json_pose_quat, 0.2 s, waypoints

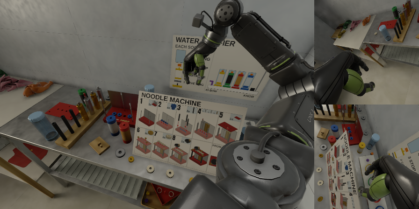R 307 -468 1152, -31 25 -92, 93 -14 -35, 20, tips 15 22 124, 15 72 126, 6 44 74, -10 40 66, -22 39 60. L 422 256 1178, 1 0 -100, -98 17 -1, 19, tips 15 -23 125, 15 -70 125, 6 -43 75, -10 -40 66, -22 -39 59. Base. Head -44 40. Camera 82 -61 1409, 55 -54 -64, -70 -72 0
{"right": {"position": [0.307, -0.468, 1.152], "rotation": [0.200, -0.754, -0.625, 0.038], "gripper": 0.020, "thumb": [0.015, 0.022, 0.124], "index": [0.015, 0.072, 0.126], "middle": [0.006, 0.044, 0.074], "ring": [-0.010, 0.040, 0.066], "little": [-0.022, 0.039, 0.060]}, "left": {"position": [0.422, 0.256, 1.178], "rotation": [0.002, -0.643, 0.766, -0.002], "gripper": 0.019, "thumb": [0.015, -0.023, 0.125], "index": [0.015, -0.070, 0.125], "middle": [0.006, -0.043, 0.075], "ring": [-0.010, -0.040, 0.066], "little": [-0.022, -0.039, 0.059]}, "base": [0.000, 0.000, 0.000], "head": [-0.773, 0.696]}

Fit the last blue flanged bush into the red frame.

{"right": {"position": [0.296, -0.481, 1.140], "rotation": [0.200, -0.819, -0.533, 0.065], "gripper": 0.021, "thumb": [0.015, 0.023, 0.124], "index": [0.016, 0.071, 0.126], "middle": [0.006, 0.044, 0.075]}, "left": {"little": [-0.021, -0.039, 0.059]}, "head": [-0.771, 0.696]}
